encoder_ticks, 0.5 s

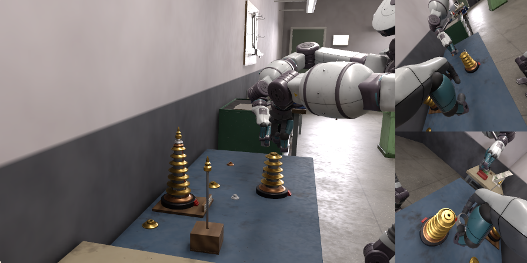R joints 126 42 -119 110 128 -41 -59, 587 -37 213, -1 3 -100, -21 98 3, 18, tips 24 31 133, 26 84 134, 9 55 79. L joints 120 86 -101 125 114 -56 -43, 505 311 287, 1 -3 -100, -27 96 -3, 19, tips 24 -31 133, 25 -86 135, 9 -54 92. Torso joints 481. Base. Camera 452 1531 603, 26 -94 -21, -96 -27 1
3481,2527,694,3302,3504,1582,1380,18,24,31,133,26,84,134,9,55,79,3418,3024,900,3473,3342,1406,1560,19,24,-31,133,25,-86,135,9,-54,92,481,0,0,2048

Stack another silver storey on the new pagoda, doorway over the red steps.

3479,2527,693,3304,3502,1583,1382,3,25,36,131,27,77,132,9,56,79,3418,3024,900,3473,3342,1406,1560,19,24,-31,133,25,-86,135,9,-55,92,481,0,0,2048
